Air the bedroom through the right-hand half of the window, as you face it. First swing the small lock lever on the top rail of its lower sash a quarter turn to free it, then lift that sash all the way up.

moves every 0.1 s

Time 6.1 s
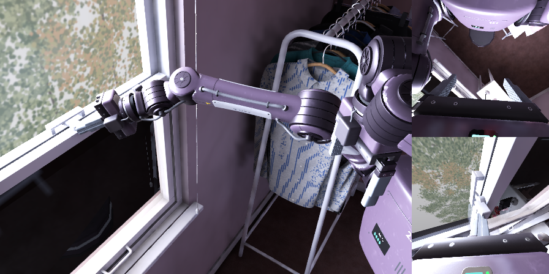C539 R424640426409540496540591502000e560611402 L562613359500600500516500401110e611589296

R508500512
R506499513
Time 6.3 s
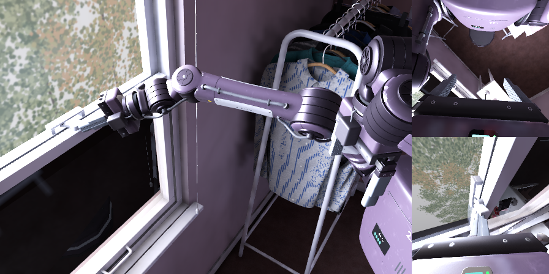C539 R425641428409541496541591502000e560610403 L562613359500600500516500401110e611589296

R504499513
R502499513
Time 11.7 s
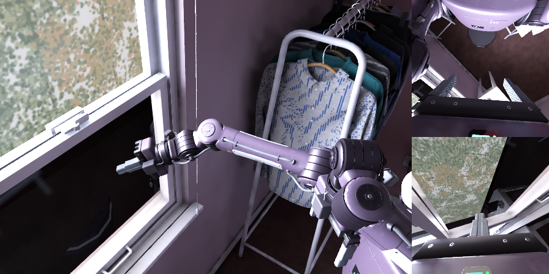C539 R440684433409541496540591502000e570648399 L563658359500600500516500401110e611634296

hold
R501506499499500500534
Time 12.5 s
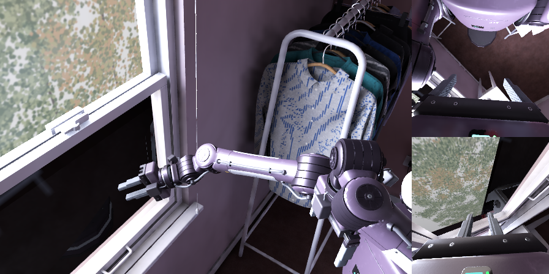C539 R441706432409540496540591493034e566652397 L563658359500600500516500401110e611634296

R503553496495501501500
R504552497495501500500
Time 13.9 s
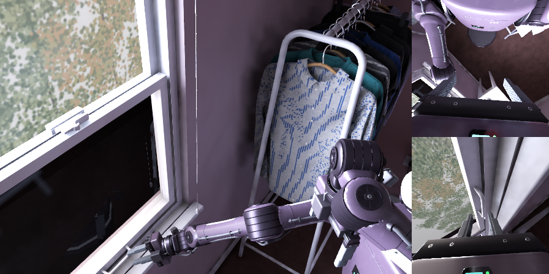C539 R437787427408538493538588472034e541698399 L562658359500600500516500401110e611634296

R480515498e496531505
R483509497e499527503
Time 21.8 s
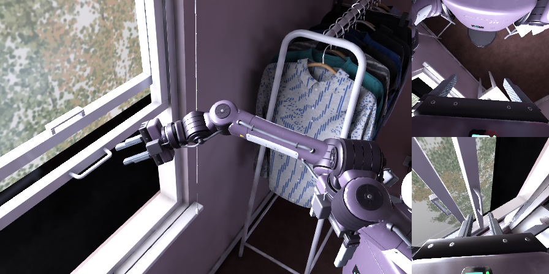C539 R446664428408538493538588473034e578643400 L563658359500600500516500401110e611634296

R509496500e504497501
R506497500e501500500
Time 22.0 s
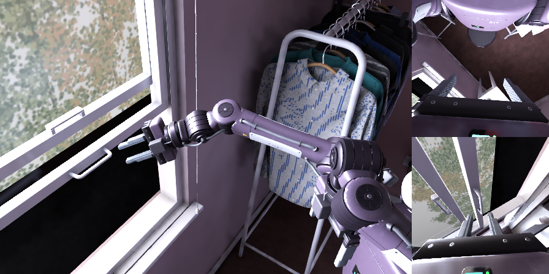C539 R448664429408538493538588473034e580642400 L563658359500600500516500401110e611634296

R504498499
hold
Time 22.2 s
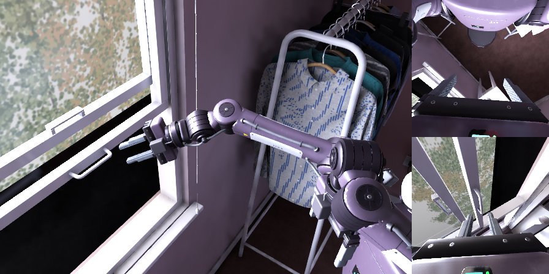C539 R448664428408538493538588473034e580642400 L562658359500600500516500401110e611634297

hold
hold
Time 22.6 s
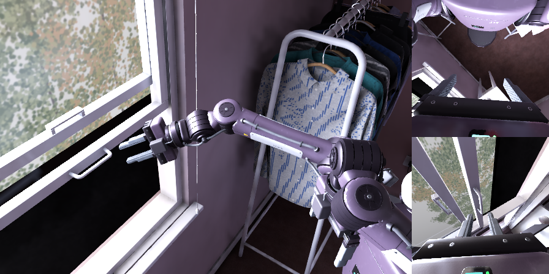C539 R448663428408538493538588473034e580642400 L562658359500600500516500401110e611634297

hold
hold
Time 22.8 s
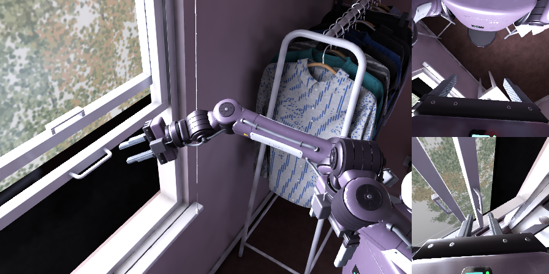C539 R448663428408538493538588473034e580642400 L562658359500600500516500401110e611634296

done
